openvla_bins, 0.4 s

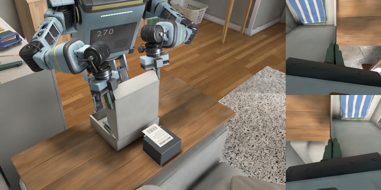R -119 39 967, 17 86 47, 55 -48 68, 2. L 58 -54 1092, 10 90 42, 90 -26 34, 2. Base. Camera 866, 3 -79 -62

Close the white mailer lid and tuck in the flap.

123 123 140 118 179 146 7 115 126 135 113 91 89 7 128 128 128
